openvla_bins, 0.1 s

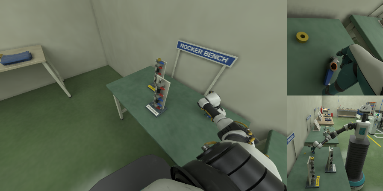R 575 172 785, -1 70 72, 95 23 -21, 70, tips 15 -12 123, 15 103 124, 7 44 74, -10 40 66, -22 39 59. Base. Head -26 44. Camera 703, 1 -70 -72

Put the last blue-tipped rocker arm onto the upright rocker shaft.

128 129 129 128 128 128 187 128 128 128 128 128 128 128 128 128 128 128 128 128 128 128 128 128 128 128 128
